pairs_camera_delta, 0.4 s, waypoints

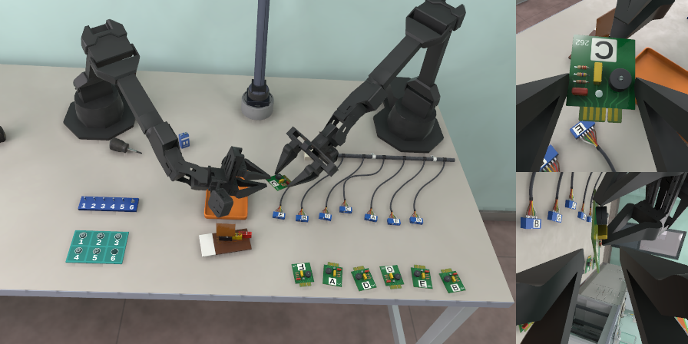R 15 22 1063, 92 13 37, 33 -75 -58, 24. L 65 13 1095, -70 71 4, -62 -64 44, 44. Camera 967, 6 -65 -76

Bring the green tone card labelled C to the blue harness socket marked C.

R: position x=+16 y=+5 z=+10 rotation rx=+1.4 ry=+1.9 rz=-1.1 grip=-23 | L: position x=+0 y=+0 z=+0 grip=-5
